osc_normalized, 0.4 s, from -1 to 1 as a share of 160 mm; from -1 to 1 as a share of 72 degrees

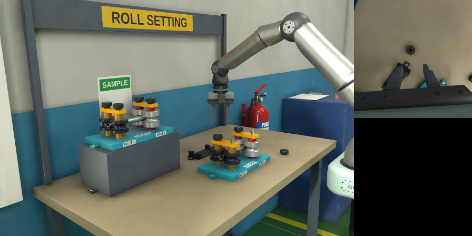R -2 -592 977, 0 0 -100, -66 75 0, 45. Base. Camera 1135 193 1272, -72 -66 -20, -67 74 -3

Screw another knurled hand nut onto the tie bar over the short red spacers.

[-0.069, -0.109, -0.396, -0.001, -0.002, 0.135, 0.18, 0.000, 0.000, 0.000]
